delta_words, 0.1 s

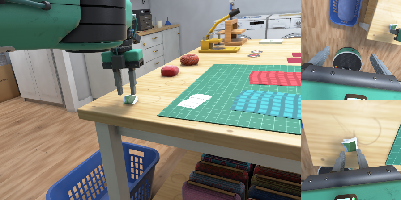R -92 221 691, 0 100 -1, 97 0 -25, 31. L -338 5 750, 0 100 0, 87 0 -50, 110. Camera 1043, -3 35 94, 100 9 0

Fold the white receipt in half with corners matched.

R up 11 away 4 tipaway 0 L right 0
